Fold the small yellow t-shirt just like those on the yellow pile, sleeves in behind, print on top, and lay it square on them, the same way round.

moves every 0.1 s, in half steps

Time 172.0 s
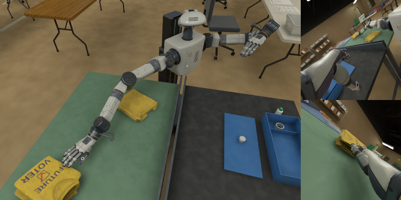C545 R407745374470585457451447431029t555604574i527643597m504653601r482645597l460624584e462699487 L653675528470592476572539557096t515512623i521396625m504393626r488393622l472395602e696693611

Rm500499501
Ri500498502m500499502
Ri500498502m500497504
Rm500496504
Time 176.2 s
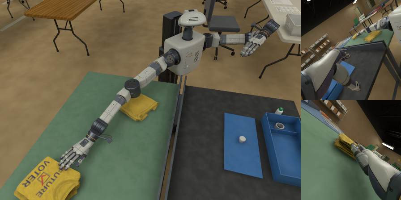C545 R405744371469585457452447430030t555604574i527644596m504654601r482645597l460624584e470709481 L653675528470592476572539557096t515512623i521396625m504393626r488393622l472395602e696693611

R504502504m500498502
R504502504
R504504504i500497503m500499502
R504504504i500498502
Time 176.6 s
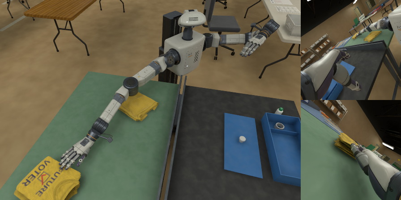C545 R405744372470585457451447430030t555604574i527644597m504653602r482645597l460624584e467707483 L653675528470592476572539557096t515512623i521396625m504393626r488393622l472395602e696693611

R504504504i500498503
Rr500499501
R504504502m500498502
R506504504i500498502
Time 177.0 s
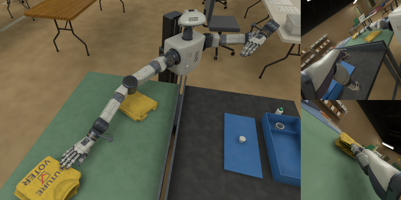C545 R406744372470585457451447431030t555604574i527644597m504654602r482645597l460624584e465705485 L653675528470592476572539557096t515512623i521396625m504393626r488393622l472395602e696693611

Ri500497502r500498501
R504504504i500498501m500499500
R504506504m500499500r500500499
R504506504i500499500
